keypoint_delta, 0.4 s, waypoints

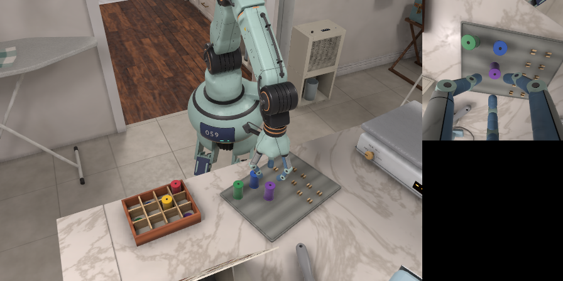R 157 760 739, 0 100 -2, 95 0 32, 45, tips 0 -30 147, 26 15 147, -27 16 147. Base. Camera 882, -1 65 76, 100 2 0

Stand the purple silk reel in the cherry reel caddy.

R506563499495500506503499509i500500500m500500500 B500500500
